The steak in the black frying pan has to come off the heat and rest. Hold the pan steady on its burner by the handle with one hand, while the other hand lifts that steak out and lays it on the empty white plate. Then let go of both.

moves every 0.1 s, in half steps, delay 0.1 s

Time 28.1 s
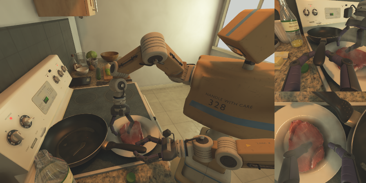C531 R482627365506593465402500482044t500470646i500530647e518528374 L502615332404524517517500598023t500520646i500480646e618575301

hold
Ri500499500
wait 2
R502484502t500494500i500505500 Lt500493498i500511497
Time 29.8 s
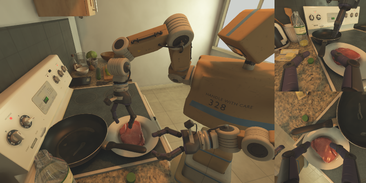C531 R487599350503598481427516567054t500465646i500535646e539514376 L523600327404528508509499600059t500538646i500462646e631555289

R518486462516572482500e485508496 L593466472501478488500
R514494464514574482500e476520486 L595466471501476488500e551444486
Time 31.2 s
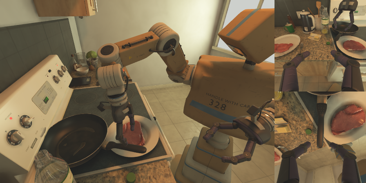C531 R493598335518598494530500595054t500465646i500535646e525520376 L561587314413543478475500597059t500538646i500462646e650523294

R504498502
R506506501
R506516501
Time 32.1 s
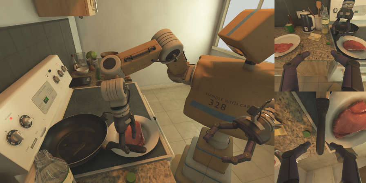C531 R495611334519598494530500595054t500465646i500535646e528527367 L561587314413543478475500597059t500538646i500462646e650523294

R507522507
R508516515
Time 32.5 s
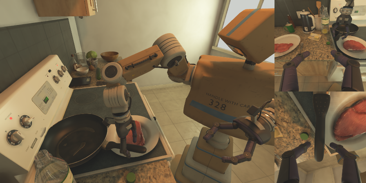C531 R496616336518598494530500595054t500465646i500535646e530528365 L561587314413543478475500597059t500538646i500462646e650523294

R513496545500486498500
R512496555500478498500e507490505
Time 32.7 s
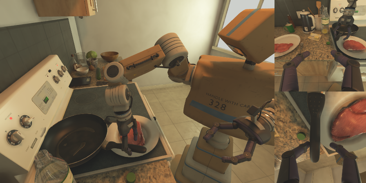C531 R497616341519598495525500597055t500464646i500535646e532527365 L561587314413543478475500597059t500538646i500462646e650523294

R511498567500472498500
R509498580500468498500
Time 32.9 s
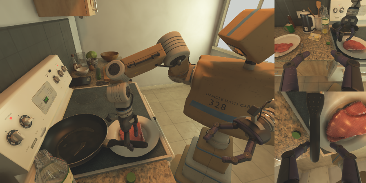C531 R498616348520598496515501599055t500464646i500535646e534526366 L561587314413543478475500597059t500538646i500462646e650523294

R505496584502466498500
R499496587502464498500e494498505
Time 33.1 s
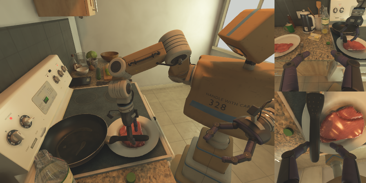C531 R498616357521598499503501600055t500464646i500535646e534525365 L561587314413543478475500597059t500538646i500462646e650523294

R493498587502464500500e491498507
R487498586502464500500t500502499
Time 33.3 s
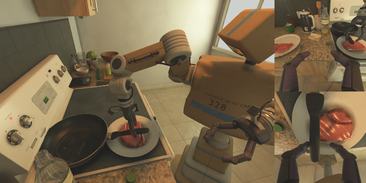C531 R498616364522598501493501600055t500464646i500535646e534525366 L561587314413543478475500597059t500538646i500462646e650524294

R483496584502462502500
R477496583500462504500
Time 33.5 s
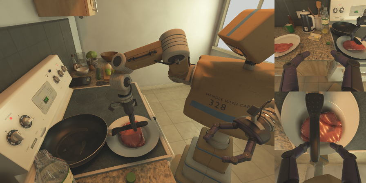C531 R496616373521598504479501598054t500464646i500535646e532525366 L561587314413543478475500597059t500538646i500462646e650524294

R473498579500464504500
R468498578500466504500t500501500
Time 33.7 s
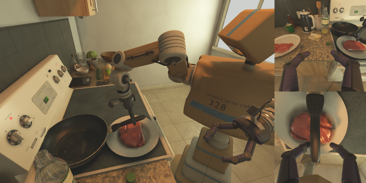C531 R492616384518598507463501593054t500465646i500535646e530527367 L561587314413543478475500597059t500538646i500462646e650524294

R462496577499464506500
R458496573497464508500
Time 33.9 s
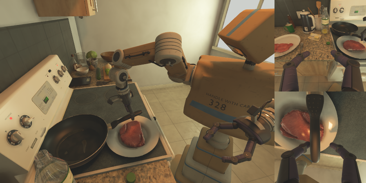C531 R489616390516598508455500589054t500464646i500535646e526528368 L561587314413543478475500597059t500538646i500462646e650524294

R455498569497464508500e458506525
R453496564497466506500
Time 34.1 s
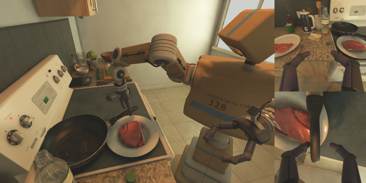C531 R482616400512599508440500580054t500464646i500535646e522528371 L561587314413543478475500597059t500538646i500462646e650524294

R454496555495470507500
R457496547495472509500
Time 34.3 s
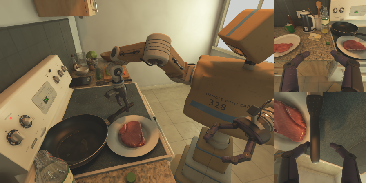C531 R478616405510599508433501574054t500464646i500535646e517529375 L561587314413543478475500597059t500538646i500462646e650524294

R464496534495478507500
R471496525496482504500
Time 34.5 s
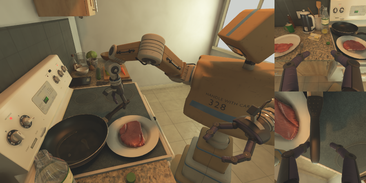C531 R472616410506600506425501566054t500464646i500535646e513529378 L561587314413543478475500597059t500538646i500462646e650524294

R480496520498488504500
R487496513498492504500t500501501
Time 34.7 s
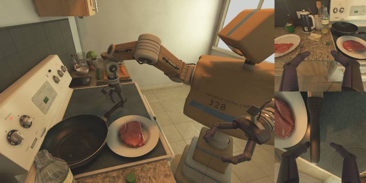C531 R470616412505600505422500563054t500464646i500535646e511530380 L561587314413543478475500597059t500538646i500462646e650524294

R495496507
hold
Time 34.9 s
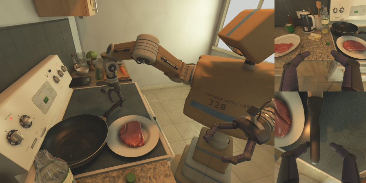C531 R468616413504600505421500561054t500464647i500535646e510530380 L561587314413543478475500597059t500538646i500462646e650524294

hold
R504488502
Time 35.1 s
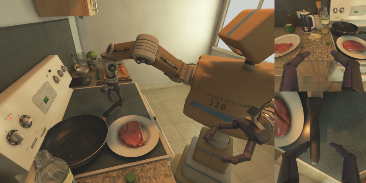C531 R468616413503600505421500561054t500464647i500535646e510530380 L561587314413543478475500597059t500538646i500462646e650524294

R506476499t500502499
R510462497
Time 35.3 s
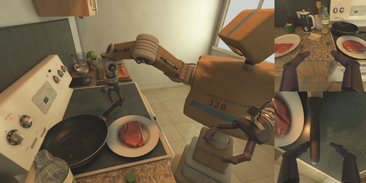C531 R468614413503600505421500561054t500464647i500535646e511528381 L561587314413543478475500597059t500538646i500462646e650524294

R512450497t500501499
R513436494t500499500
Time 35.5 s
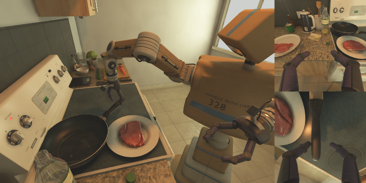C531 R469610412503600505421500561052t500466646i500535646e514526381 L561587314413543478475500597059t500538646i500462646e650524294

R516426496e537452522
R520422498t500499500e544442531
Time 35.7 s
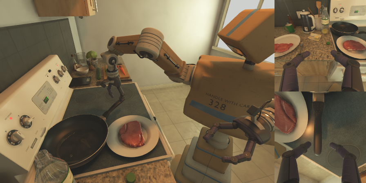C531 R470603412503600505421500561053t500465646i500535646e518521383 L561587314413543478475500597059t500538646i500462646e650524294

R520422500
R518430502
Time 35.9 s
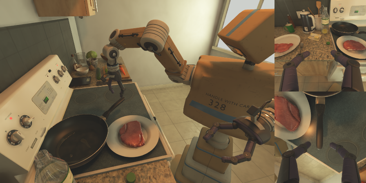C531 R473593412503600505421500561054t500465646i500535646e523515386 L561587314413543478475500597059t500538646i500462646e650524294

R516444502
R512460501
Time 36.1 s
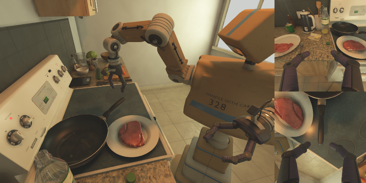C531 R474587412503600505421499561054t500465646i500535646e525512388 L561587314413543478475500597059t500538646i500462646e650524294

R510472501
R506484501
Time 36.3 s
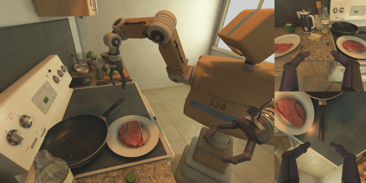C531 R475584412503600505421500561054t500465646i500535646e527511389 L561587314413543478475500597059t500538646i500462646e650524294

hold
hold
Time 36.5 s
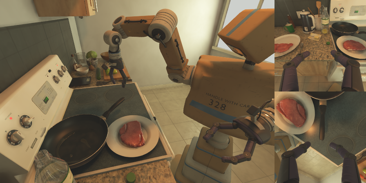C531 R475583412503600505421500561054t500465646i500535646e527511389 L561587314413543478475500597059t500538646i500462646e650524294

hold
hold
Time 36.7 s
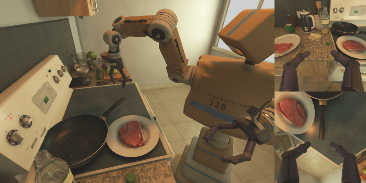C531 R475583412503600505421500561054t500465646i500535646e527511389 L561587314413543478475500597059t500538646i500462646e650524294

hold
hold
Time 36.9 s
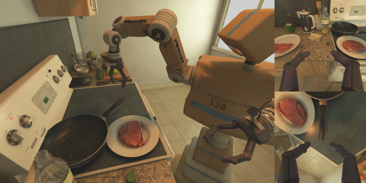C531 R475583412504600505421500561054t500465646i500535646e527511389 L561587314413543478475500597059t500538646i500462646e650524294

hold
hold
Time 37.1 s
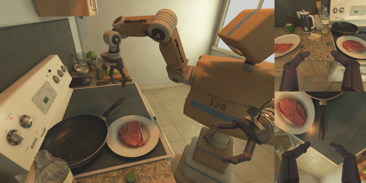C531 R475583412504600505421500561054t500465646i500535646e527511389 L561587314413543478475500597059t500538646i500462646e650524294

hold
hold
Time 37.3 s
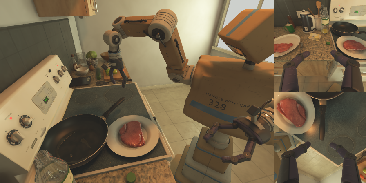C531 R475583412504600505421500561054t500465646i500535646e527511389 L561587314413543478475500597059t500538646i500462646e650524294

done
